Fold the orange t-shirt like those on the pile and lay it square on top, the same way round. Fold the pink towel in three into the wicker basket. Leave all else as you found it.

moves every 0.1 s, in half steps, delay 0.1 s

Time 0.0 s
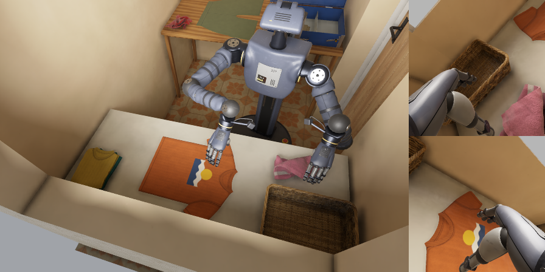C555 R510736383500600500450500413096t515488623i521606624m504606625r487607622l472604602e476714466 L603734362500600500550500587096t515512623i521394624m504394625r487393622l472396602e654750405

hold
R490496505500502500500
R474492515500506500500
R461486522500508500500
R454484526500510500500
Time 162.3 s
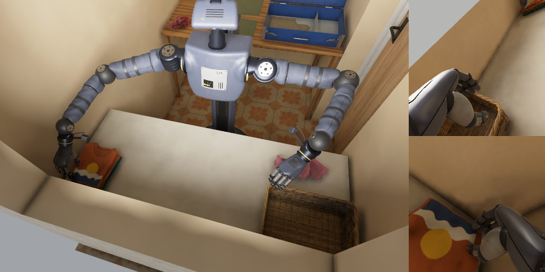C555 R333754377498600495473495404031t515524624i521570625m504570625r487571621l472572609e372694474 L567733350478597485580526554046t515484624i521423625m504423625r487422622l472420610e641683434

R500532500
R500532500
R500532500
R500528500
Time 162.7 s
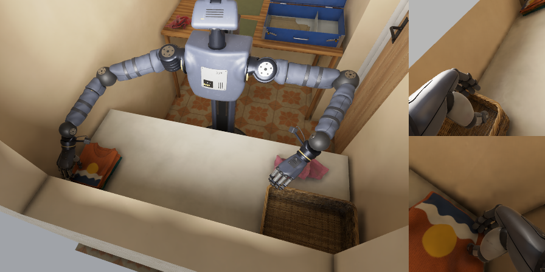C555 R333761377498600495473495404031t515524624i521570625m504570625r487571621l472572609e373696473 L567733350478597485580526554046t515484624i521423625m504423625r487422622l472420610e641683434

R500524500
Rt501500500
R500506500
hold
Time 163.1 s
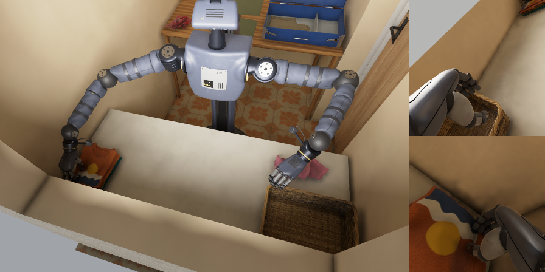C555 R333764377498600495473495404031t515524624i521570625m504570625r487571621l472572609e373698472 L567733350478597485580526554046t515484624i521423625m504423625r487422622l472420610e641683434

hold
R503484500t500499500
R506464502
R509450505
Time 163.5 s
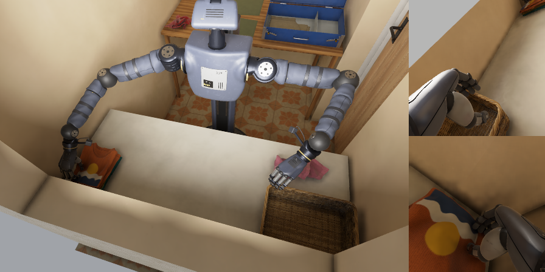C555 R333762377498600495473495404031t515524624i521570625m504570625r487571621l472572609e373698472 L566733350478597485580526554046t515484624i521423625m504423625r487422622l472420610e641683434

R510446506l500501500e493470520
R515446507500502500500
R519448511501504498500t500499500i500502500m500502500r500502500l500502500
R530448517501510498500
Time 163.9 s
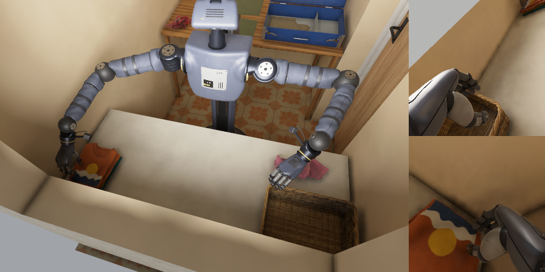C555 R336751378498600495472495404031t515523624i521570625m504570625r487571621l472573609e372692476 L567733350478597485580526554046t515484624i521423625m504423625r487422622l472420610e641683434

R539448522504516498500t500497500i500503500m500503500r500503500l500502500
R548450530504518498500
R555454534504518498500t500497500i500503500m500503500r500502500l500503500
R558458539504520498500i500502500
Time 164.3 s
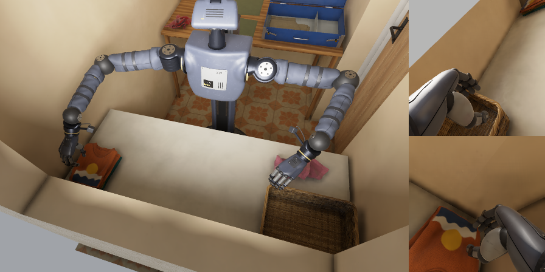C555 R345740384499600497461497408037t515521624i521573625m504573625r487574621l472575609e370688485 L567733350478597485580526554046t515484624i521423625m504423625r487422622l472420610e641683434

R560460541503520497500t500498500i500502500m500502500r500502500l500503500
R557466544503518497500
R555472544503518497500t500498500i500501500m500502500r500502500
R553476543501518498500i500501500m500501500
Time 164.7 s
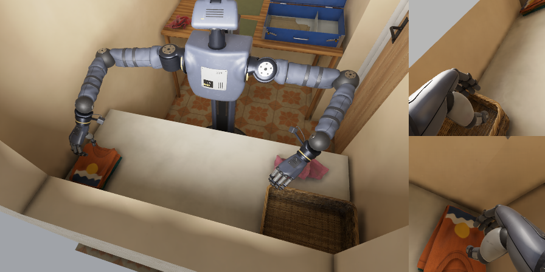C555 R358732393499600499448499415041t515519624i521575625m504575625r487576621l472578609e371685494 L567733350478597485580526554046t515484624i521423625m504423625r487422622l472420610e641683434

R552478544501516498500t500498500i500501500m500501500r500502500l500501500
R549480544501514498500i500501500m500501500r500501500
R546482545501514498500i500501500r500501500l500502500
R543486542501512498500i500501500
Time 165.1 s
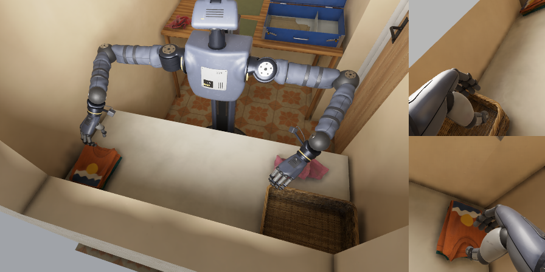C555 R369727403500600499438499421044t514517624i521576625m504577625r487577621l472579609e372684502 L567733350478597485580526554046t515484624i521423625m504423625r487422622l472420610e641683434

R539490538503510500500t501499500i500501500m500501500r500501500
R534494534502510501500
R528496529500508500500
R516498519
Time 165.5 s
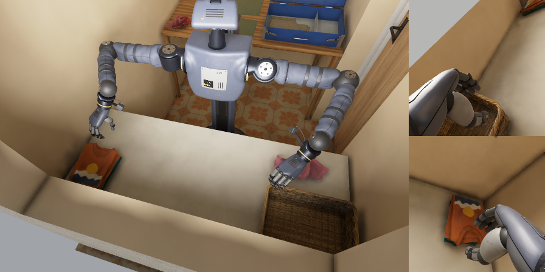C555 R377726411499600500432499427046t515516624i521577625m504578625r487578621l472580609e373684507 L567733350478597485580526554046t515484624i521423625m504423625r487422622l472420610e641683434

R505498507501502498500
hold
hold
hold
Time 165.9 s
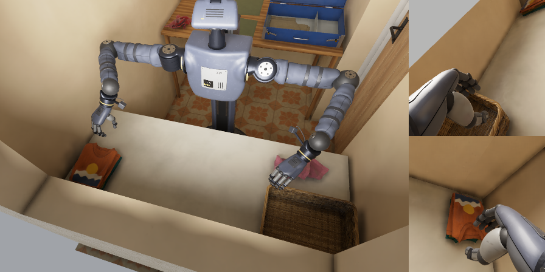C555 R378725412500600500431500428046t515516624i521577625m504578625r487578621l472580609e373683508 L567733350478597485580526554046t515484624i521423625m504423625r487422622l472420610e641683434

R500500500 B500500506
B500500517
B500500530
R503500497 L503500500 B500500542
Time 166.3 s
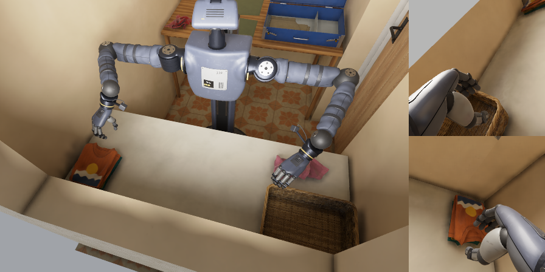C555 R380725408500600500433500426046t515516624i521577625m504578625r487578621l472580609e373684505 L571733352479597485578526557046t515484624i521423625m504423625r487422622l472420610e642683437

L504500501 B500500552
B500500561
L502500501 B500500567
R503500500 B500500572
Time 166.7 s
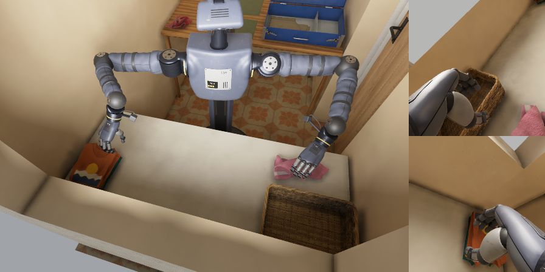C555 R396725387500600500446500416046t515516624i521577625m504578625r487578621l472580609e372684484 L593733364482597482568526569046t515484624i521423625m504423625r487422622l472420610e648682457

L502500501 B500500576
B500500578
B500500577
B500500574
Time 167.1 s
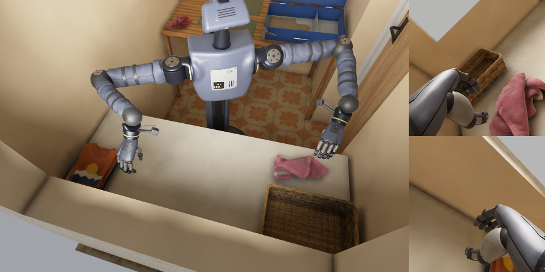C555 R423725364500600500467500406046t515516624i521577625m504578625r487578621l472580609e377684452 L620733386486597478550526582046t515484624i521423625m504423625r487422622l472420610e652682488

B500500569
B500500563
B500500554
R497500500 L498500499 B500500545
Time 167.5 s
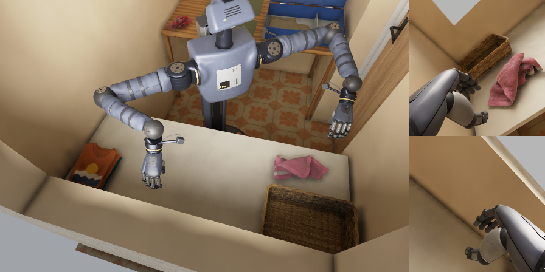C555 R450725348500600500486500401046t515516624i521577625m504578625r487578621l472580609e388684425 L638733410491597475533526591046t515484624i521423625m504423625r487422622l472420610e649682518

B500500534
R497500500 B500500522
R497500500 L498500499 B500500510
R497500500 L497500497
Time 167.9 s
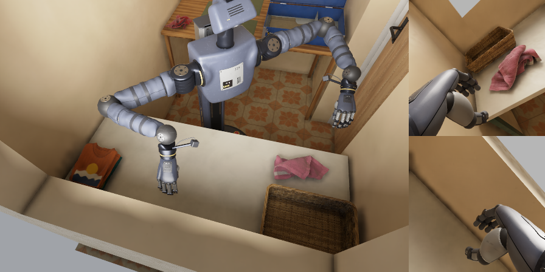C555 R463725343500600500495500400046t515516624i521577625m504578625r487578621l472580609e395684412 L645733422493596475524526593046t515484624i521423625m504423625r487422622l472420610e645682533

R497500500
hold
hold
hold
R516500506500498500500 L498500493
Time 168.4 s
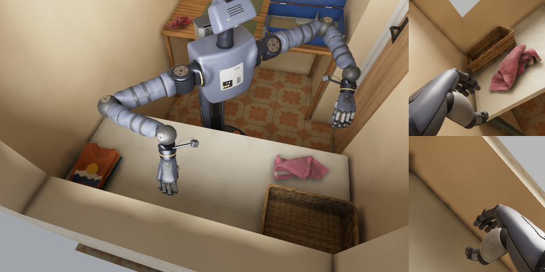C555 R463725343500600500496500400046t515516624i521577625m504578625r487578621l472580609e395684412 L645733421493597475524526593046t515484624i521423625m504423625r487422622l472420610e645682533

R534500513500494500500 L496502486501502498500
R545500515502492501500 L497504482
R550500516502490501500 L497504479503502500500
R554502517501490498500 L497504479503502500500
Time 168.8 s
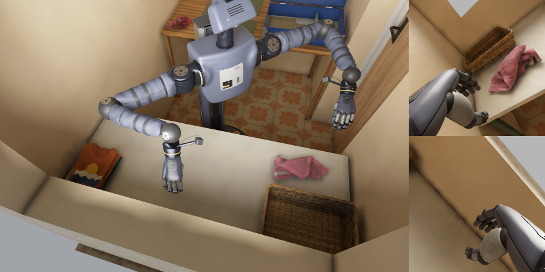C555 R468725345499600500499500400046t515516624i521577625m504578625r487578621l472580609e397684408 L644734419494597475525525593046t515484624i521423625m504423625r487422622l472420610e646685531

R555502518501490498500t500501500r500499500l500499500 L495504478503502500500l501500500
R560502519502488501500m500499500 L494504476503504500500
R564502520502488501500m499500500 L494506476501504498500t500499500
R567504520501488498500i500499500m500499500 L495508475503502497500
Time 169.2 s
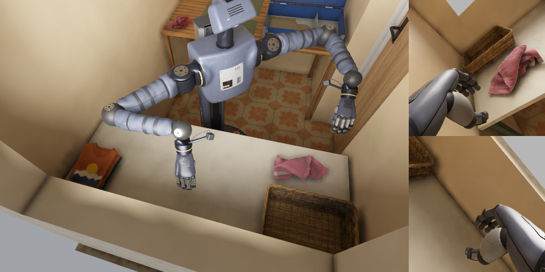C555 R481726349499600501507501400046t515517624i521577625m504578625r487578621l472580609e403685400 L643735414493597478527523593046t515484624i521423625m504423625r487422622l473420610e648690525

R568504521501488498500i500499500 L494508474504502498500t500498500m500501500r500501500l500501500
R571504521502486501500e548500449 L494510474504504498500t500499500
R574504521502486501500 L494510474503504500500t500499500
R578504519503486500500 L494512474503504500500i500501500
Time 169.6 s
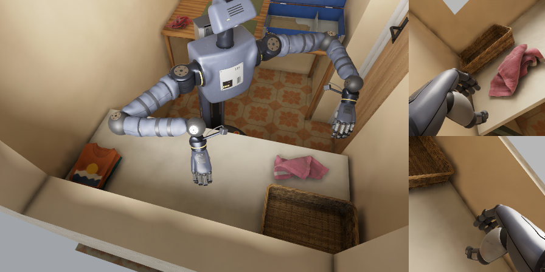C555 R496726354499600502517502401045t515517624i521576625m504577625r487577621l472579609e412686390 L642737409494598480530520593045t515483624i521423625m504423625r487423622l473420610e650694519

R580506521501486498500r500499500l500499500 L495512475504504498500
R581506519500486500500t500505500i500497500m500499500 L494512474504504498500
R581506519502484501500t499500500i500500501m500501500e573502457 L494512474504504498500r500501500l500501500
R582508520503484500500t500504500i500498500m500499500e569500462 L494514474503504500500
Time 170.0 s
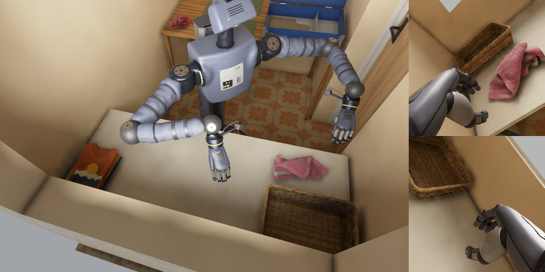C555 R513728358499600503527503404043t515518624i521576625m504577625r487577621l472579609e426687379 L641739403494598483533517593044t515482624i521424625m504423625r487423622l473421610e650699511

R584508519501484498500t500499500i500501500r500499500 L495516475503504497500t500499500m500501500
R585508517501484498500i500500499 L494516476504504498500
R586506516503484500500 L495514475504504498500
R585510515502484501500 L494518476504504498500
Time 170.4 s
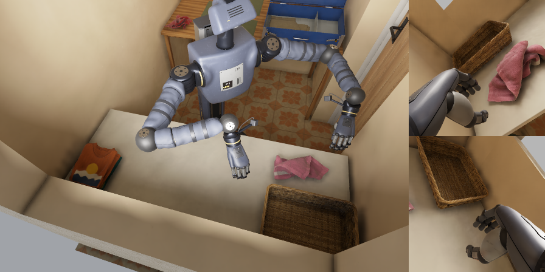C555 R531729362498600504539504408041t515519624i521575625m504576625r487576621l472579609e442688371 L639742397495599486536515592043t515482624i521424625m504424625r487424622l473421610e651703504

R586512513502486501500 L495518478503504500500r500501500l500501500
R588512514503486500500e578502488 L497516479503504500500i500501500
R589514513504484501500e582502493 L496516480503504497500
R589514510503484503500e584504498 L496518480503504497500
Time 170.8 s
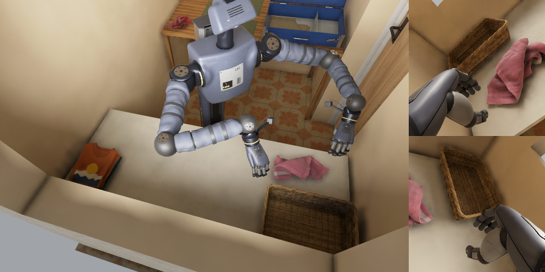C555 R550732365496600506549507413042t515519624i521575625m504576625r487576621l472579609e460689367 L638747393495599489539512591043t515482624i521424625m504424625r487424622l473422610e650706498

R589518510503486503500e582508502 L496520480503504500500
R587520509502486501500e579510506 L494520482503504500500
R586522507503486500500e573508510 L496520483501504498500
R581524506504486501500 L497522485501504498500
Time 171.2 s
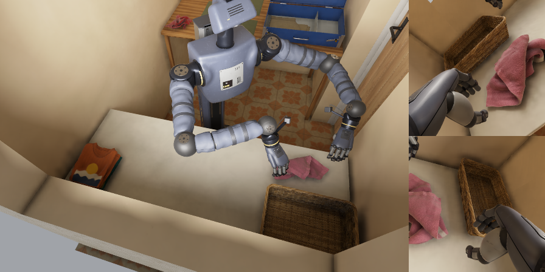C555 R569736367493599508558511419042t515519624i521575625m504576625r487576621l472579609e478690368 L637751388496600492542509590042t515482624i521425625m504424625r487425622l473422610e649708492

R576524507503486503500 L497522485501504498500
R570526504502488501500 L498522487501504498500
R564528502502488501500 L496524489501504498500
R557528504503488500500 L498522487501504498500
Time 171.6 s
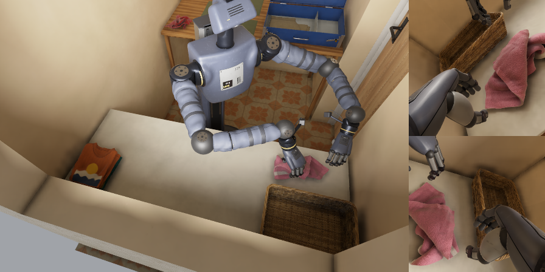C555 R586741368490599510566514426042t515519624i521575625m504576625r487576621l472579609e494693371 L637755385496600493545508589042t515482624i521425625m504424625r487425622l473422610e648710488

R551528504503490500500 L498522487501504498500
R544530501502492501500 L498520490501504498500
R538534501500492500500 L497520492
R534540503500494500500 L498518493500502500500
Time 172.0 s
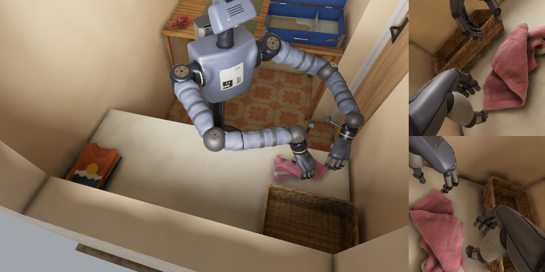C555 R598747368488599511571517432042t515519624i521575625m504576625r487576621l472579609e505696376 L636760383497600494547506588042t515482624i521425625m504424625r487425622l473422610e646713484

R528542501500496500500 L500518494500502500500
R524540499500496500500 L500516494503502500500
R520538501500496500500e521512515 L498514493
R511522499 L498506496500502500500
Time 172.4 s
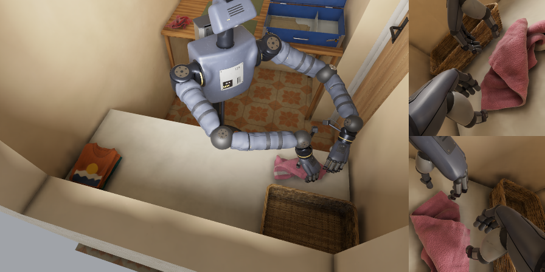C555 R604756369487598511574517435042t515519624i521575625m504576625r487576621l472579609e511700380 L636765382497600495549506587042t515482624i521425625m504424625r487425622l473422610e645714482

R503506500
L500498500
hold
L500500500
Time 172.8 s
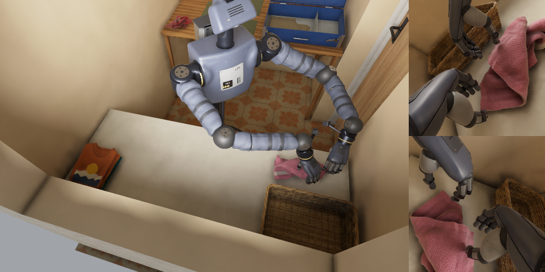C555 R606759369487599511574517435042t515519624i521575625m504576625r487576621l472579609e513701382 L636765381497600495550506587042t515482624i521425625m504424625r487425622l473422610e645715481

R503500497502502501500 L500504500
R504502495503506503500 L499508502
R505504494505508504500 L499510502
R504506493505510504500 L499512502497502500500
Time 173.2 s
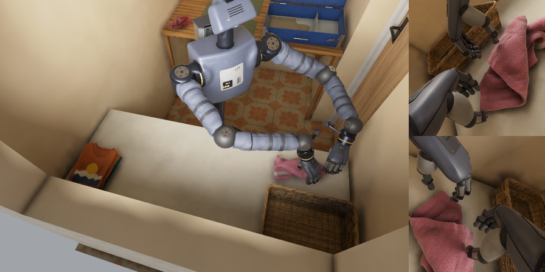C555 R606759368486598512573519434042t515519624i521575625m504576625r487576621l472579609e514701382 L636766381497600495550506587042t515482624i521425625m504424625r487425622l473422610e645715481

R504508493505512504500 L497514503
R504510495506512505500 L497516503499502502500
R504512495506512505500 L497514503
R503514497503512505500 L497516500
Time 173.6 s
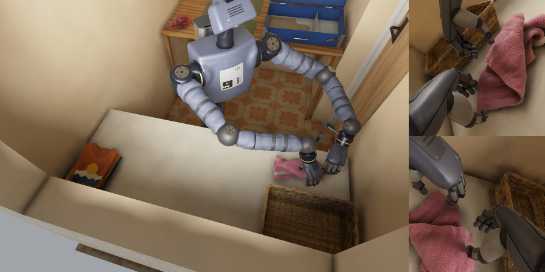C555 R607761367484597518567524429042t515519624i521575625m504576625r487576621l472579609e518701385 L636769381497600494551507586042t515482624i521425625m504424625r487425622l473422610e644717482

R500516497503510505500 L497516500499502502500
R500518500505508504500 L497516503
R497520500503508503500 L497514503e500498503
R497520503502506501500 L499512502498502499500
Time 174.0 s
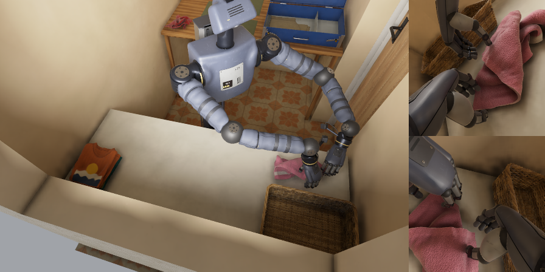C555 R607765367482596522560529425042t515519624i521575625m504576625r487576621l472579609e522702389 L635773382495600494552508585042t515482624i521425625m504424625r487425622l473422610e644719482

R496518502502504501500 L499508502
R497516503502504501500 L499508502
L499508502499500502500
R500504500
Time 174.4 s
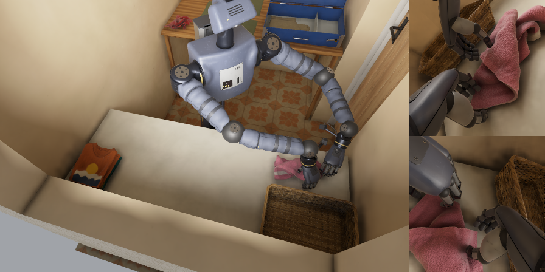C555 R607769367482595525557530423042t515519624i521575625m504576625r487576621l472579609e523704390 L635774382496600493552508585042t515482624i521425625m504424625r487425622l473422610e644718482

hold
hold
Rt500502500i500498500m500497500r500498500l500497500 Lr500503500l500503500
R500500500t500506499m500499500r500495500l500494500 Lt501493499i499503499m500502499r500505500l500506500
R499500502t500503500m500497500r500497500l500496500 L498508499t502483497i499508499m500505499r500505500
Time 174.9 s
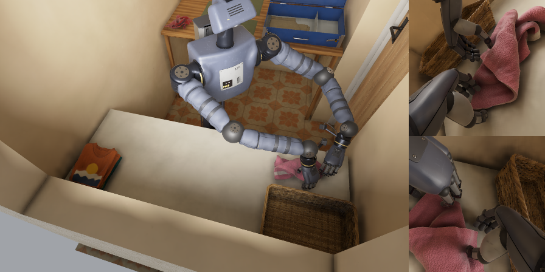C555 R607769368482595525556530423040t515519624i521575625m504574625r487575621l472577609e523704390 L635774382495600492552509585042t514482624i521425625m504424625r487426622l473424610e643718482

Rt500504500i500496500m500495500r500496500l501496500 Lt502479496i499510499m501506499
R499500502 Lt503474492i500513497m501508498r500503500l500502500
R499500502t500503500i500496500m500495500r500496500l500496500 Lt502475491i500515496m500510498r500504500l500504500
R499500502t500503500i500497500 L500502500i500513496m500509498r500505500l500505500
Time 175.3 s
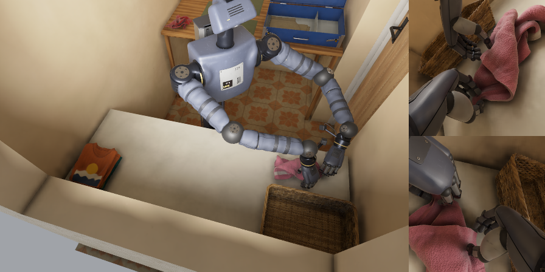C555 R606769368482595525556531423032t515523624i521571625m504569625r487570621l473572609e522705390 L635775382495600492552509585009t517458619i521437623m504432623r487431622l472429610e643719482

R499500502t500503500i500497500m500496500r500496500l500496500 L500502500i500511497m500507499r500505500l500506500
R497500503t500504500i500497500 Li500512497m500506499r500505500l500505500
Rt500504500i500497500m500496500r500496500l500496500 Lt501488495i499513497m500506499r500504500l500504500
R499500502t500504500i500497500 L498502499t501487494i499513496m500506499r500504500l500503500
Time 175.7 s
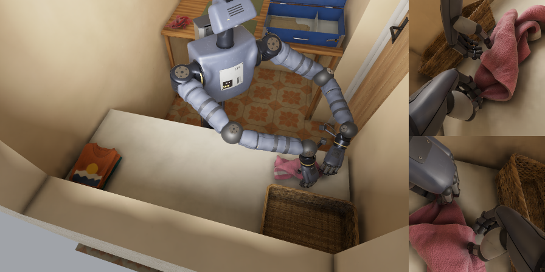C555 R606769368482595524556530423025t515526624i521567625m504565625r487566621l473568609e521705389 L635775382495600492552509585002t517455619i521438624m504438623r487437622l472436610e643719482

R500500503t500504500i500497500m500496500r500496500l500496500 Lt501485494i499514496m500507499r500504500l500503500
R499500502t500504500i500497500 Lt502484493i500515495l500503500
R499502502t500504500i500496500m500496500r500496500l500496500 Lt502483492m500507498r500502500
R499502502t500504500 L498504499t502482491i500517494m501508497r500503500l500503500
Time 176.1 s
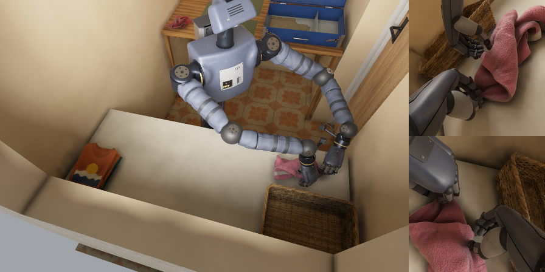C555 R606769369482595524556530423017t515531624i521563625m504561625r487562621l472564609e521705389 L635775381495600492552509585001t517455620i521438625m504440624r487441622l472439610e643719482

R499500502t500504500i500496500m500496500r500496500l500496500
R499500502t500505500i500496500 L498504499t502481491
R499500502t500505500i500496500m500495500r500495500l500495500 Li498517494
R497500503t500505500i500496500m500495500r500495500l500495500 Lt501480490m500508497r500501500l500501500
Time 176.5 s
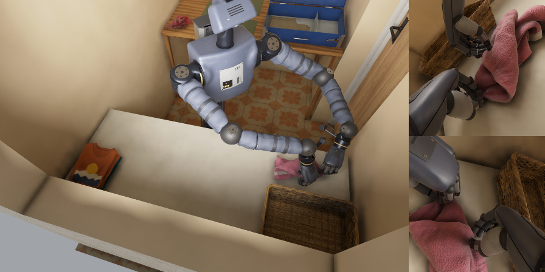C555 R605769369482595525556530423008t515535624i521559625m504557625r487558621l472560609e521705388 L635775381495600492552509585000t518455620i522439625m505441624r487444622l472442610e643719481

Rt500505500i500496500m500495500r500495500l500495500 Li499518493
Rt500505500i500495500m500495500r500495500l500495500 Lt502479490i500519493m500508497r500501500l500502500
Rt500506500i500495500m500495500r500495500l500495500 Lr500501500
Rt500507500i500494500m500495500r500495500l500495500 Lm500508497
